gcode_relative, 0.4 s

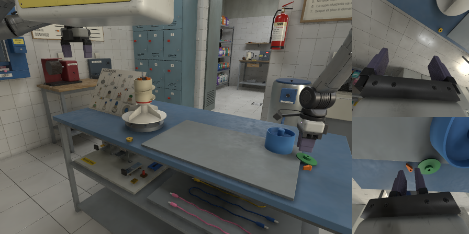R 286 -564 85, 0 0 -100, 100 -6 0, 22. L 289 344 375, 0 0 -100, 0 -100 0, 94. Base. Camera -438 -314 404, 90 27 -33, 29 -96 1

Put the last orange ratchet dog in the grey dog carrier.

T1 G91 G1 X-5.7 Y-24.6 Z-24.7 A-0.2 B0.1 C4.3 S22.0
